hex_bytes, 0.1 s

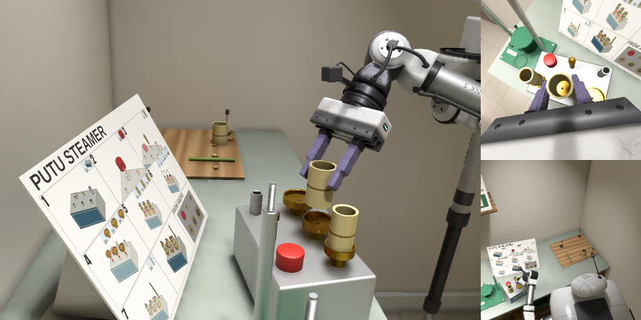R 140 264 617, -46 78 -43, -69 0 73, 42. Camera 473, 2 37 93, 100 -6 0

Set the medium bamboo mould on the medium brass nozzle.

7FF7F4805800800800ACA
